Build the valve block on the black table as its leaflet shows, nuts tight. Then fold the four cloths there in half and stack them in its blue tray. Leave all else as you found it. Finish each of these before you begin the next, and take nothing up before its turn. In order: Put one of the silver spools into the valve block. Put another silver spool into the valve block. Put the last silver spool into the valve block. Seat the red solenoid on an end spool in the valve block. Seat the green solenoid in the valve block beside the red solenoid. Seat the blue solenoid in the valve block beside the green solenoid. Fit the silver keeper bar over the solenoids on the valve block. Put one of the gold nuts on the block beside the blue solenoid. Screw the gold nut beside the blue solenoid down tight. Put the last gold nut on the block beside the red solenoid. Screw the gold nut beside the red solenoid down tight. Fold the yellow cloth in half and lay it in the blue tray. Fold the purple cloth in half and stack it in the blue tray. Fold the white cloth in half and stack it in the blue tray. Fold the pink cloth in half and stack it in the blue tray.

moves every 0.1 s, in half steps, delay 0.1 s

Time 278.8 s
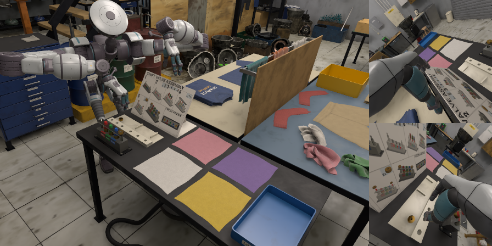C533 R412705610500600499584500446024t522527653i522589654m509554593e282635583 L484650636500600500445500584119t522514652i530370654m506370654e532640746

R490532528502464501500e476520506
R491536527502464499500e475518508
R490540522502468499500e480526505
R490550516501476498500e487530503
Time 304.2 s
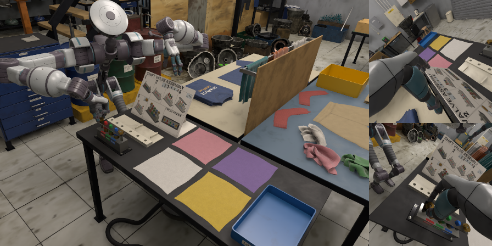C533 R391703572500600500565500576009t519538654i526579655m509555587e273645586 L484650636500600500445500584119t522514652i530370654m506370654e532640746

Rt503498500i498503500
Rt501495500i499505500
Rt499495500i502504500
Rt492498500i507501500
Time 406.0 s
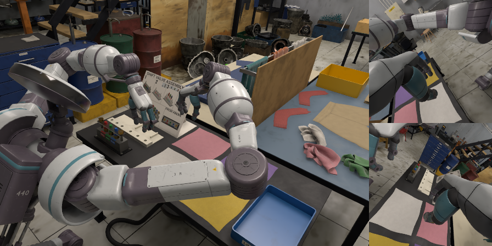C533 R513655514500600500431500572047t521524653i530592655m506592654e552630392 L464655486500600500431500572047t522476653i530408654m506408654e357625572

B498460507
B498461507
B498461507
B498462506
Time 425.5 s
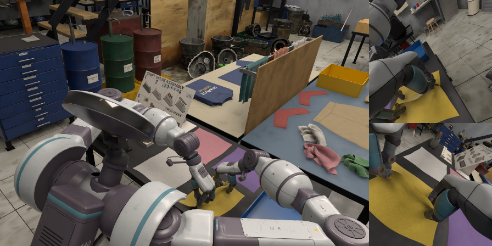C533 R557731479500600500426500567025t522532654i530578655m506579655e613657359 L528721447500600500426500567000t519452654i530439654m503440654e418657533

Rt500508499i500494500m500494500
Rt500509499i500494500m500494500
Rt500508499i500494500m500494500
Rt500506500i500494500m500494500
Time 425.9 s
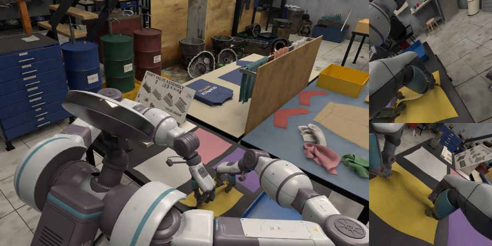C533 R557731479500600500426500567010t522540654i529570655m506571655e613657359 L528721447500600500426500567000t519452654i530439654m503440654e418657533

Rt500505500i500494500m500494500
Rt500505500i500494499m500494499
Rt500506499m500495499
Rt500507498i500493498m500497498
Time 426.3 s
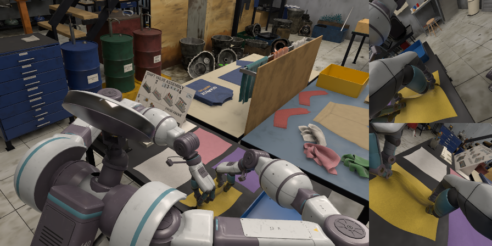C533 R557731479500600500426500567000t522545654i530565655m506564655e613657359 L528721447500600500426500567000t519452654i530439654m503440654e418657533

Rt501520493i499485494m500493496
Rt503532487i499477490m501489494
R500504500t504536484i498474488m501489494
hold
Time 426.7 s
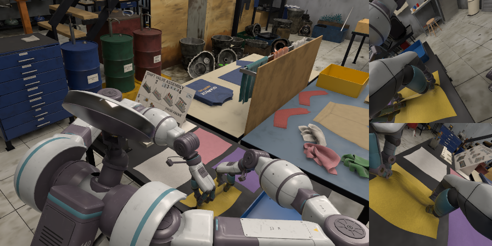C533 R557731479500600500426500567000t522546654i529564655m506561654e613657359 L528721447500600500426500567000t519452654i530439654m503440654e418657533

R500506500i499474488
hold
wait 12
R500500500
R500496500
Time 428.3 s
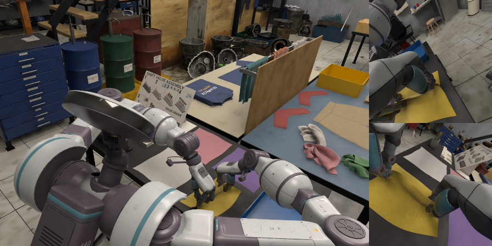C533 R557731479500600500426500567000t522547653i531564655m506560653e613657359 L528721447500600500426500567000t519452654i530439654m503440654e418657533

R502488501
R502478501
R500468500
R498466499
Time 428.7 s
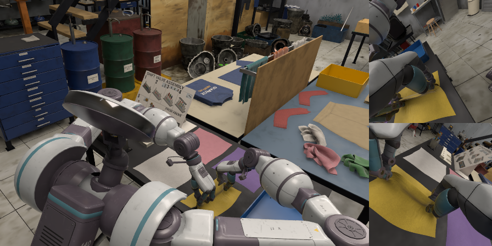C533 R557729479500600500426500567000t522547653i531564655m506560653e613657359 L529721447500600500426500567000t519452654i530439654m503440654e418657533

R500468500
R500472500
R500480500
R500488500
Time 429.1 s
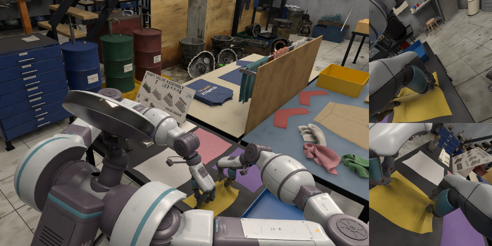C533 R557722479500600500426500567000t522547653i531564655m506560653e613655358 L528721447500600500426500567000t519452654i530439654m503440654e418657533

R500494500
hold
hold
hold
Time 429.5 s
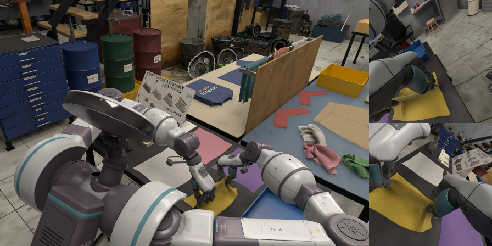C533 R557721479500600500426500567000t522547653i531564655m506560653e613655358 L528721447500600500426500567000t519452654i530439654m503440654e418657533

hold
hold
R500502500
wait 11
R500496500e499492502 L500494500
R500492500 L500488500
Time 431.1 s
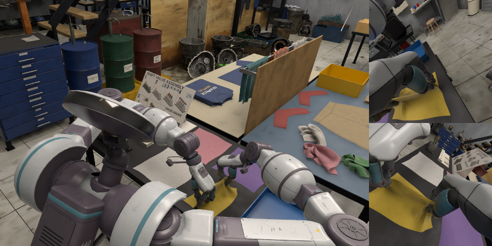C533 R557721479500600500426500567000t522547653i531564655m506560653e613655358 L528721447500600500426500567000t519452654i530439654m503440654e418657533

R499484502 L500478500
R500476500 L502470501
R502468501 L502460499
R502466501 L502456499e502472499
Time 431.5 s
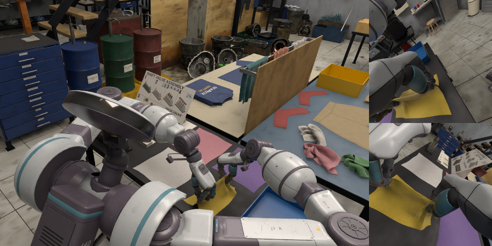C533 R557717479500600500426500567000t522547653i531564655m506560653e613653358 L529716448500600500426500567000t519452654i530439654m503440654e418655533

R499464502 L501454498500502500500e501466498
R499464502 L502452499e501468498
R500464500 L502452499
R502466501 L502454499
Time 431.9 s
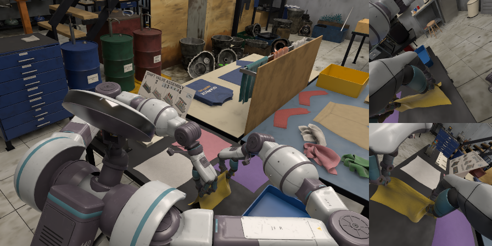C533 R557710480500600500426500567000t522547653i531564655m506560653e613651358 L529707447500600500426500567000t519452654i530439654m503440654e418649532

R502464501 L502454499
R502464501 L502452499
R500464500 L502452499
R499464502e499484502 L502454501e499472498
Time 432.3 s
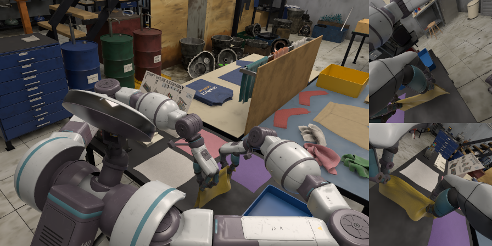C533 R558703480500600500426500567000t522547653i531564655m506560653e612649358 L529697447500600500426500567000t519452654i530439654m503440654e418645532

R499466502e499484504 L500460500
R501472502e499488502 L500464500
R502480501e499494502 L501474498
R502488501e500496500 L502484499
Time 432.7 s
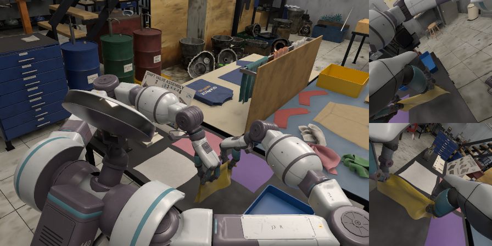C533 R558696480500600500426500567000t522547653i531564655m506560653e612647358 L529689447500600500426500567000t519452654i530439654m503440654e418640531

hold
L500496500
hold
hold
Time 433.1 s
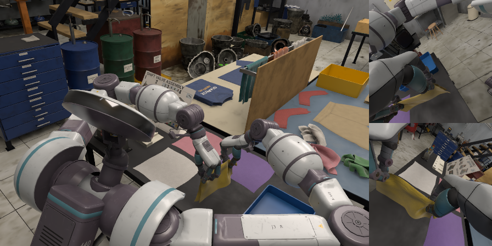C533 R558695480500600500426500567000t522547653i531564655m506560653e612646358 L530688446500600500426500567000t519452654i530439654m503440654e419638531

hold
hold
hold
hold
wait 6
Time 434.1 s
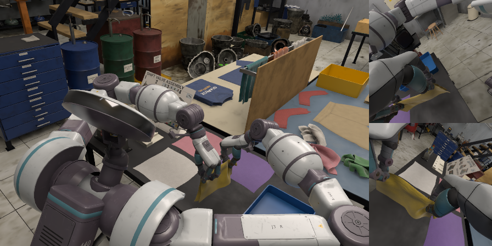C533 R558695480500600500426500567000t522547653i531564655m506560653e612646358 L530687446500600500426500567000t519452654i530439654m503440654e419638531

hold
hold
hold
hold
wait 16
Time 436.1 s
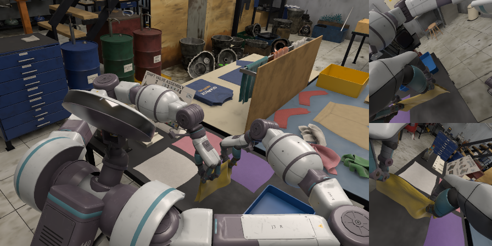C533 R558695480500600500426500567000t522547653i531564655m506560653e612646358 L530687446500600500426500567000t519452654i530439654m503440654e419638531

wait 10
R504500499500498500500 L504500499
R511500497 L511500497500498500500
R522498494 L522500494
R532498490 L532500490
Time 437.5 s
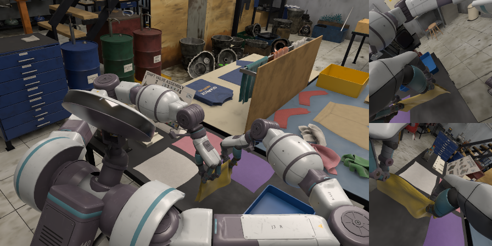C533 R559695480500600500425500566000t522547653i531564655m506560653e612646358 L530687446500600500426500567000t519452654i530439654m503440654e419638531

R539500488500498500500 L541498486
R545500485 L548498484500498500500
R552500483 L553498481e556488484
R555500482e499500473 L555498480
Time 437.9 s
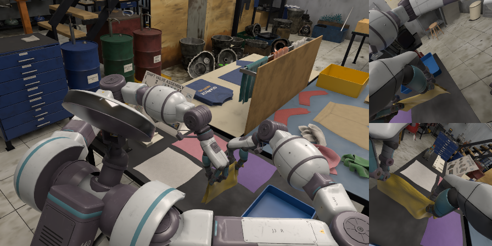C533 R566695477500600500424500566000t522547653i531564655m506560653e612648354 L538687444500600500425500566000t519452654i530439654m503440654e428638529

R555500480500498500500 L556498478501498498500
R553498479 L555498480
R551500481 L551500479
R547500480 L549500478
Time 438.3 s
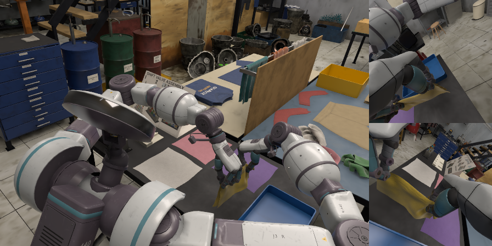C533 R577695473500600500424499565000t522547653i531564655m506560653e612649348 L549687439500600500424500565000t519452654i530439654m503440654e439636526

R545500479 L546502477e547492480
R544502477 L544502475
R544504475 L545504473
R545508473 L545506471
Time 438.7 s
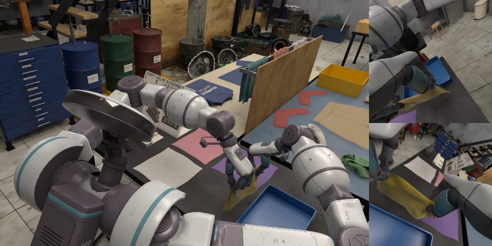C533 R586695469500600500424500565000t522547653i531564655m506560653e611650344 L559687435500600500424500565000t519452654i530439654m503440654e449635522

R543510472498498499500 L543510470
R540512474 L541510472e541498478
R533512476e497498479 L535512476
R528514481 L529514479
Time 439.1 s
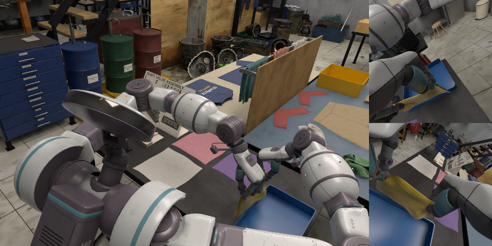C533 R595697463500600500423500564000t522547653i531564655m506560653e610652339 L568689429500600500424500565000t519452654i530439654m503440654e459636517

R523516485 L521520483
R516526488 L516526488
R513532489 L513532491
R511538490 L511536490
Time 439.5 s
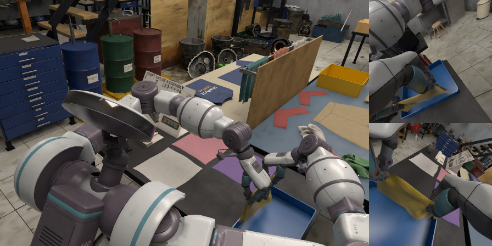C533 R600701460500600500423500564000t522547653i531564655m506560653e610652336 L572693425500600500424500565000t519452654i530439654m503440654e464638514

R511540490 L511538490
R513540489 L513538489e517510490
R519536484 L519538484e525508484
R524534480 L525534478e530512481
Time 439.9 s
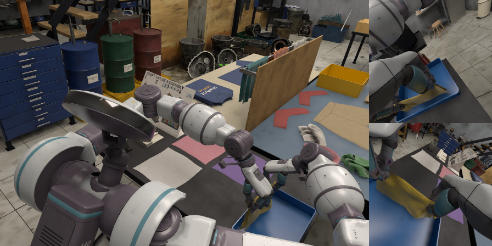C533 R602709457500600499423500564000t522547653i531564655m506560653e610654334 L575700423500600500424500565000t519452654i530439654m503440654e467641513

R530534473 L530536475
R532534473 L532532473
R532530475 L532532473e532538480
R529532477 L530532475e532554480
